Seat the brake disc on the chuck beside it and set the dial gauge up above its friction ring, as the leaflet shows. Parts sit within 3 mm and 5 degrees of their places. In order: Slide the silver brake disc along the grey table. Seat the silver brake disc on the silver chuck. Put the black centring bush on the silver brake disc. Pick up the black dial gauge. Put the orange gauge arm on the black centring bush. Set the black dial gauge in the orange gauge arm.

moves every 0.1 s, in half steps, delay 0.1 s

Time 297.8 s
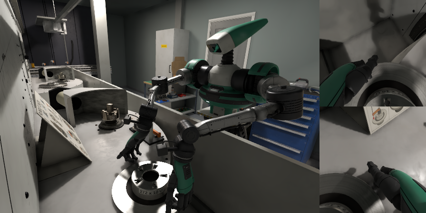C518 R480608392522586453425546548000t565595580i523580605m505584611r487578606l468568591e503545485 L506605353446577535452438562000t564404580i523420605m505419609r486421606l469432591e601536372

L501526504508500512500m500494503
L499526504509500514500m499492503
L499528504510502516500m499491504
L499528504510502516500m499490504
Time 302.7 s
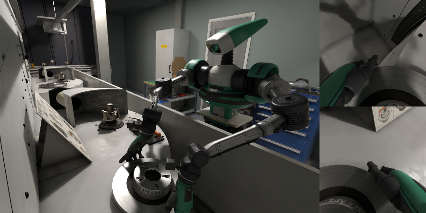C518 R484609386521587455425544549000t565595580i523581605m505583611r487578606l468568591e508545479 L504619348437570534475440576000t564404580i523420605m505416611r487421606l469432591e606543371

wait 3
L501502497
Ri500494497
hold
hold
Rm500503501 L500496500
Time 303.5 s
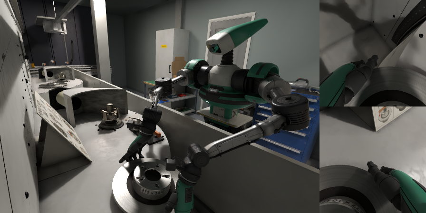C518 R484609386521587455425544549000t565595580i523580605m505583611r487578606l468568591e508545479 L504619348437570534475440576000t564404580i523420605m505416611r487421606l469432591e606543371

L502492499
R501500496 L501488497499500498500
R501498496 L499484498499500496500
R501496496 L496478501497500492500
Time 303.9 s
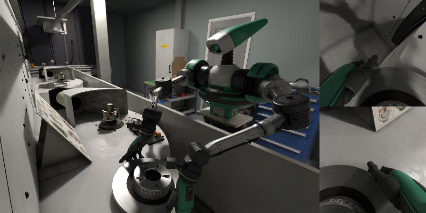C518 R484609386521587455425544549000t565595580i523580605m505583611r487578606l468568591e508545479 L504617347437570533474441577000t564404580i523420605m505416611r487421606l469432591e607542371

R502492495498498501500i500495497 L496474501495500491500
R502486495 L496462499494500487500i501501500
R502480495 L496450499493500486500
R501470497i501492495 L497440503493500486500
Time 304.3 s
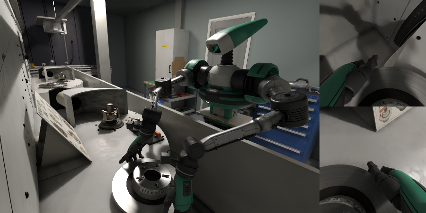C518 R484609386522587456425544549000t565595580i523583606m504585611r487578606l468568591e508545479 L503614347442575531470445578000t564404580i523417606m505416611r487421606l467427593e605540371

R503460501i501494497m501500500r500492496 L500438506493500486500m500509496r501508496
R503446501498500505500i500491494m500492494r500494495l501495496 L503422508494500487500i500508494m500507495r501506496l501508494
R505436502t498501500m500491494r500494496 L503416508494500489500t499499500m500506496r500506496
R504414505t496502499m500492495r500495497 L503412509t497498499i500509494m500505497r500505497
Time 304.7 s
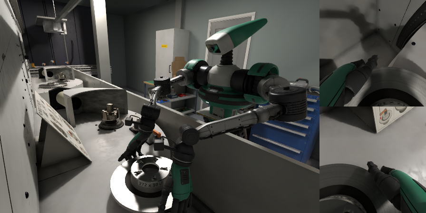C518 R483605385523586455425545549000t565595580i523582605m505581609r487574603l469567589e507544479 L503604346448580529466449579000t564404580i523418605m505423607r487427602l468428591e603535371

R505404509498500507500t495503499i500492495m500494497r500495497l500496498e487458505 L503412514495500498500t495498499m500506497r500505497
R503398509t494503499m500494497r500495497e488454508 L503404516t496498499i500507496m500505497r500505497
R505396513496500508500t495502499m500495497r500495497l500496498e485452512 L503398520496500499500t496498499m500505497r500504497
R505392520496500508500e483452518 L502396529494502502500t496498499i500506497m500503498
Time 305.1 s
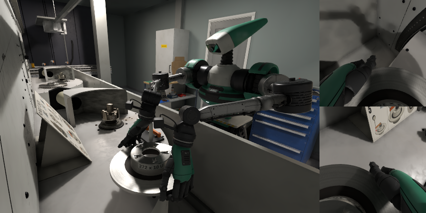C518 R483590386522586454425545548000t559598579i522579604m505573604r487570601l468565587e505538482 L504589347448581528466451580000t560402579i523420602m505428604r487432599l468431589e604529371

R507394527496500508500t497501499r501497498l501498499e482454521 L502396535t496499499
R507404532e484458520 L501404540494500500500
R505418532498500507500t498501500r500499499e486466520 L499418540t498500500i500505498r500501499
R505438526i501496497e491476516 L500440536496500499500
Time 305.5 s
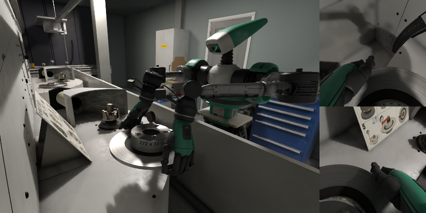C518 R483574392519586452424544547000t555600578i522578603m505572604r488569600l469564586e500530487 L503573353447580526467452581000t555401578i522420602m505430603r487433598l468431588e607522371

R504452518e496478512 L499454528
R505464509m500499500e501484502 L502468518i501504498
R508472504t501500500e503490497
Rt501499500e505488496 Lt501500500m500501500
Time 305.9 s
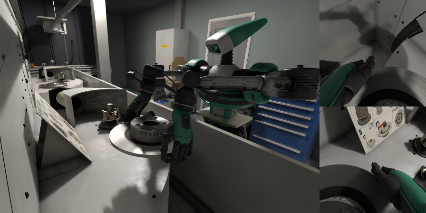C518 R482569395519585452423544547000t554600578i523579603m505572604r487569600l469565586e498527491 L503568356446580526467452581000t555401578i523420602m505430603r487433598l468431588e607520371

Rt502499500
Lt502500500
Rm500499499 Lm500501499
B500494500
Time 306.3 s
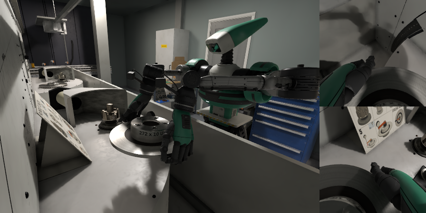C518 R483569395519586452423544547000t556599578i523579604m505573604r487569600l469565586e498527491 L503568356446580526467452581000t556401578i523420602m505430603r487433598l468431588e607519371

B500483500
B499471500
B499461500
B499453499
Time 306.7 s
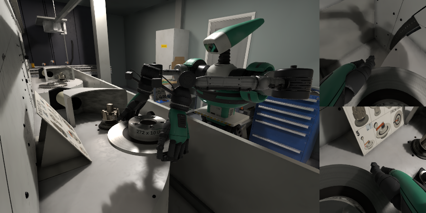C518 R479569400519586452423543547000t556599578i523579604m505573604r487569600l469565586e494527496 L499569361446580526467451581000t557401578i523420602m505429603r487433598l468431588e604520377

B499447499
B499444500
B499443501
B499446500
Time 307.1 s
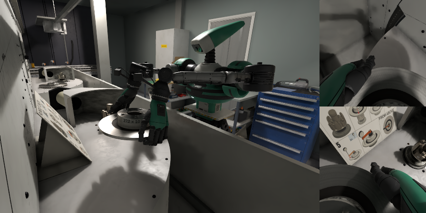C518 R464569420519585452423544547000t556599578i523579604m505573604r487569600l469565586e481527514 L484568381446580526467452581000t557401578i523420602m505429603r487433598l468431588e590520394

B499451500
B499459500
B499469500
B500480500
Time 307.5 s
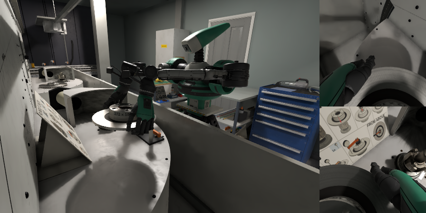C518 R452569437519585451423544547000t556599578i523579604m505573604r487570600l469565586e469527531 L472568398446580526467452581000t557401578i523420602m505429603r487433598l468431588e578520411

hold
hold
hold
hold
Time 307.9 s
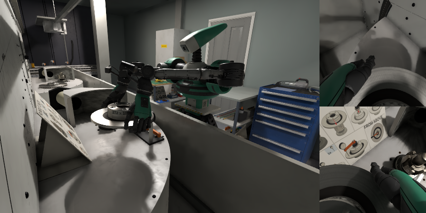C518 R450569438519585452423544547000t556599578i523579604m505573604r487570600l469565586e466527535 L471568399446580526467452581000t557401578i523420602m505429603r487433598l468431588e575519415

hold
hold
hold
hold
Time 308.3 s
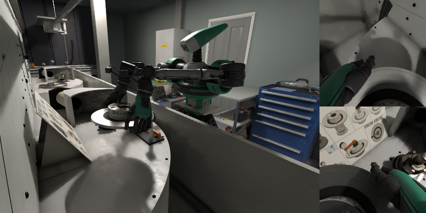C518 R450569439519585452423544547000t556599578i523579604m505573604r487570600l469565586e466527535 L471568400446580526467452581000t557401578i523420602m505429603r487433598l468431588e575520415

hold
hold
R508476504 L504478511
R501476516 L498478524
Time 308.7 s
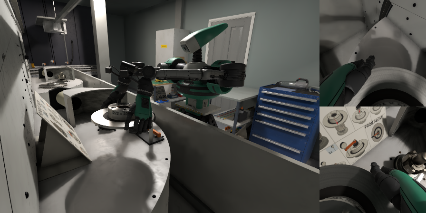C518 R451569438519586452423544547000t556599578i523579604m505573604r487570600l469565586e466527535 L471568399446580526467452581000t557401578i523420602m505429603r487433598l468431588e575520415

R494474532 L490478539
R483474550501500504500 L480478558499500498500
R476472565503500503500 L474478572501500496500
R470472578503500503500 L467478588501500496500
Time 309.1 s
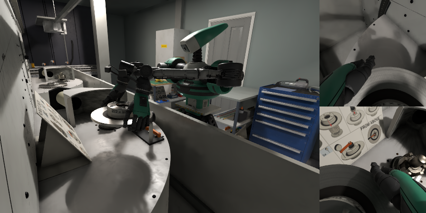C518 R447569445519586452423543547000t556599578i523579604m505573604r487570600l469565586e463527540 L468568406446580527467451581000t557401578i523420602m505429603r487433598l468431588e573519416

R466472586503500503500 L465478595501500496500
R465474590503500503500e479490573 L464478599501500496500
R465474590505498502500e484490569 L464480599
R465472588e487494568 L464480597501498497500
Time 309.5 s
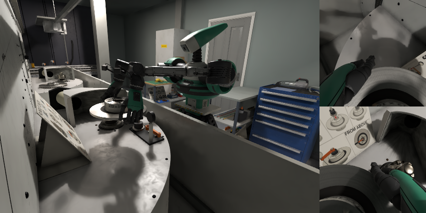C518 R439568462520587454423543548000t556599578i523579604m505573604r487570600l469565586e458528555 L460568423447580529466450580000t557401578i523420602m505429603r487433598l468431588e564518420

R465474588503500503500e492490568 L464480597
R465474588503500503500e496490567 L464480597501500496500
R465472588503500503500e499490566 L464478597
R467478588e503500569 L465484596499500498500
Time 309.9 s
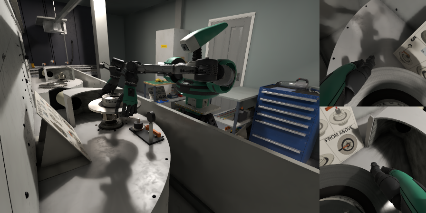C518 R430567481521587456424543548000t556599578i523579604m505573604r487570600l469565586e456528571 L451568442448580530466448578000t557401578i523420602m505429603r487433598l468431588e552517427

R467478588502500506500e506496566 L465484595
R464476586e509496564 L464482593499500498500
R463474584503500508500e513496561 L462480593500500500500
R465482584e516500558 L466488592
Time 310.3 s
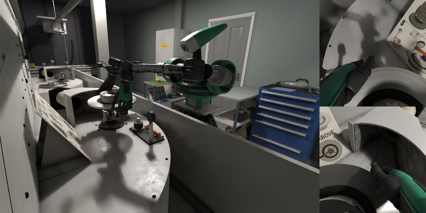C518 R421567499522588457424543549000t556599578i523579604m505573604r487570600l469564586e457529586 L442568460448580531466447578000t557401578i523420602m505429603r487433598l468431588e541518437

R468490581e517500556 L469496589e447518573
R475506563e516502545 L476512572
R486528545502500506500e510514530 L488538553
R493526522e505508515 L493534528
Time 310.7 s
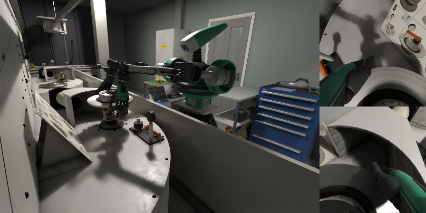C518 R414572515522588458424542549000t556599578i523579604m505573604r487570600l469564586e460530598 L435574476448579531466447578000t557401578i523420602m505429603r487433598l468431588e532522449

R500524506e502508506 L501532515
R504516501e501502502 L505520509e492526513
R506502500 L507506508e495522510
R507490502 L510498509e495510510
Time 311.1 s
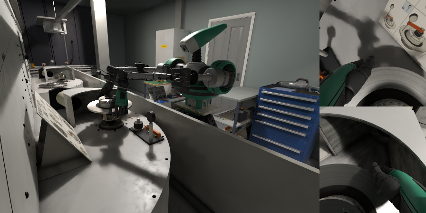C518 R412581517521588458423542549000t556599578i523579604m505573604r487570600l469564586e462533602 L433583478447579532466446577000t557401578i523420602m505429603r487433598l468431588e530528452

hold
R506476498
hold
R507478496
R503482497 L506486506497498497500
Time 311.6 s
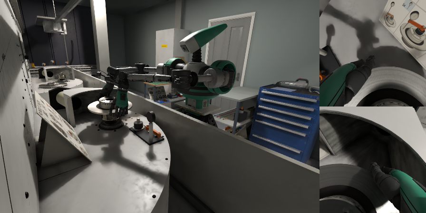C518 R412582517521588458423542549000t556599578i523579604m505573604r487570600l469564586e462533602 L433584479447579531466446577000t557401578i523420602m505429603r487433598l468431588e530530453

R499488498499498504500 L505488509496496495500
R496492501497496503500 L504490511494496494500
R496490501497496503500 L504490511494496494500
R500484500
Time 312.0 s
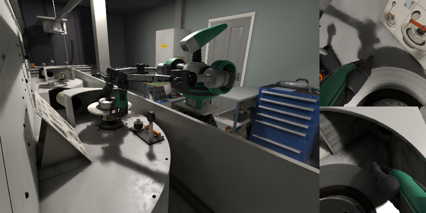C518 R411585517523588457423543547000t556599578i523579604m505573604r487570600l469564586e462534602 L433585479448580529464448577000t557401578i523420602m505429603r487433598l468431588e529530455

L508484506
R507476496500500506500
hold
hold
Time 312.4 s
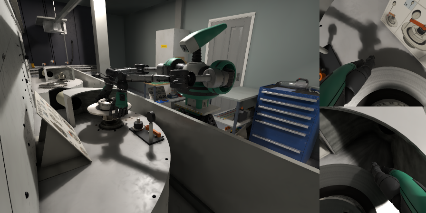C518 R410586518524587457423544546000t556599578i523579604m505573604r487570600l469564586e462534602 L432586480448581528463449577000t557401578i523420602m505429603r487433598l468431588e528530456

R505484496 L508490506497500499500
R505492496500500506500 L508500506
R507498496 L510506505497498499500
R507500496 L508506504e497512510
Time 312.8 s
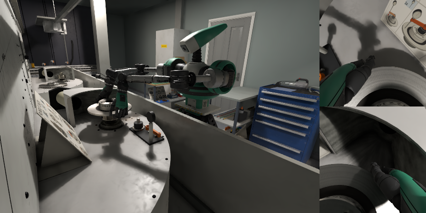C518 R410587518524587457423544546000t556599578i523579604m505573604r487570600l469564586e462534602 L433587480448580528463449578000t557401578i523420602m505429603r487433598l468431588e528531456

R507500496 L508506504e496516512
R505500496 L508506506e496516512
R505500496 L508506506
R505500496 L508506506
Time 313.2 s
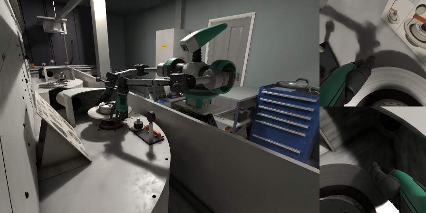C518 R410592517524587457423544546000t556599578i523579604m505573604r487570600l469564586e462535602 L432592480447580528463449577000t557401578i523420602m505429603r487433598l468431588e528535456

R505496496 L508504506
R505494496 L508500506
R505490496 L508496506
R505486496 L508492506
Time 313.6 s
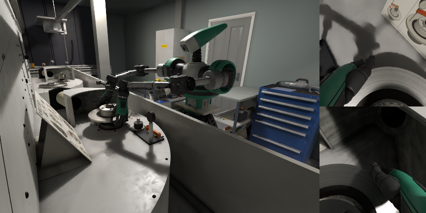C518 R410597517524587457423544546000t556599578i523579604m505573604r487570600l469564586e462537602 L433597480447580528463449577000t557401578i523420602m505429603r487433598l468431588e528538456

R505486496500500506500 L508494506
R506490498 L508494504499500498500
R506492498499500504500 L510498503
R504496499499500503500 L510502503499500498500
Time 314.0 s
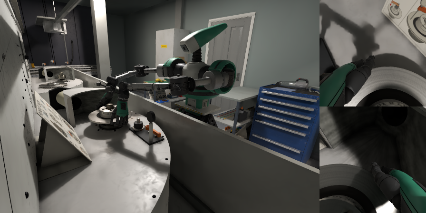C518 R410599517523587456422544545000t556599578i523579604m505573604r487569600l469564585e462537602 L433599480447580528463448577000t557401578i523420602m505429603r487433598l468432588e528539456

R504496499
hold
Rt501500500 Lt501501501
Rt502499501 Lt502501501
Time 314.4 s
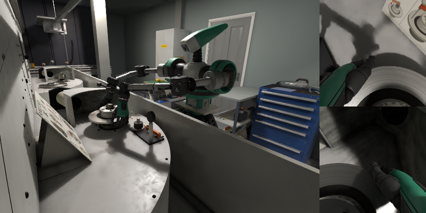C518 R411599518523587456422544545000t556599578i523578602m505572603r487568599l469563585e462538602 L433599480447580528463448577000t557401578i523423601m505430602r487434597l468434587e528539456

R505502496 L503508503t503501501i500501500
R505508496499500503500t503499501i500498500m500502502r500502502l500501501 L505512502500500500500t503501501i500500501m500497502r500497502l500500501
R506512498t505498501i500502502m500508505r500507505l500502502 L510514499t504502501i500498503m500491506r500493505l500498503
R500510506501506504500t506497501i500505504m500512507r500510506l499505505 L514508487500502500500t505502501i500496504m500487508r500489508
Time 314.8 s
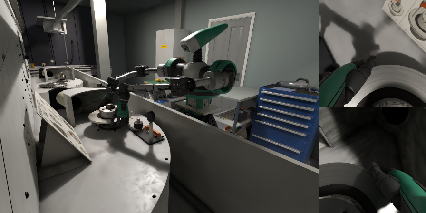C518 R411601517523587456422544545000t558598579i523575601m505572604r487568600l469563585e462538602 L434601481447580528463448577000t560402579i523424601m505430603r487434598l468434587e528540457

R496506514503510509500l499505505 L515502476498506501500m500489506r500490506l500498503
R494502519506512511500m500505503l499503503 L515498470498508501500t502501500
R493498522506512511500l500501501 L517494471500508500500r500498501e519506464
R493490517 L514486478e514504474
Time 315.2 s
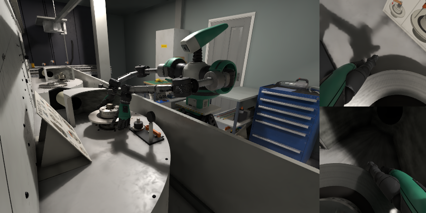C518 R410602520516589456423539550000t564596580i523580605m505584611r487578606l468569591e463538603 L436602476448580529466449579000t564404580i523420605m505417611r487422605l468432591e531540451

R495478510501504502500 L509478489
R498454505 L503454497
R501432502500500500500 L502432499
R503410501498496501500 L506412500496504501500
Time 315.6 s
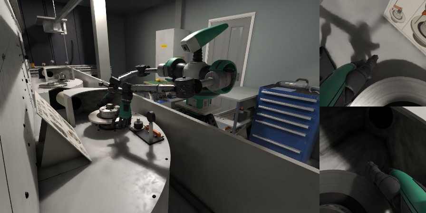C518 R409598522512589457424536554000t564595580i523580605m505584611r487578606l468569591e463537605 L439597473448580531467449579000t564404580i523420605m505416611r487422606l468432591e533539447

R505402502497492503500 L515410501494508502500
R508418506492484507500 L527436504489516506500
R512444511485476512500 L539474503484524510500
R512460515481472513500 L546496503482528510500
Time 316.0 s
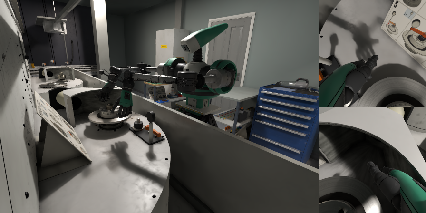C518 R410579523512589455420535548000t564595580i523580605m505584611r487578606l468569591e465533608 L441580474448580530473452583000t564404580i523420605m505416611r487422606l468432591e535531443

R512464515481472513500 L546498503482530510500
R511466513483472512500 L546498503482530510500
R508464518483472512500 L546500505483528512500
R508462523481472513500 L545500508483528512500
